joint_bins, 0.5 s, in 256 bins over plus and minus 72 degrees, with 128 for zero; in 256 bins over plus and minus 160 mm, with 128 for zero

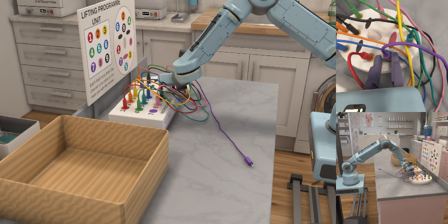R joints 13 52 34 97 -122 85 -71, 677 -54 65, 40 -71 -58, -87 -49 0, 20. Torso joints 506. Base. Camera 342 1142 554, 26 -86 -44, -96 -29 0

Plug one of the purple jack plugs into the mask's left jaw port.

134 119 142 129 147 128 114 71 129 128 128 128
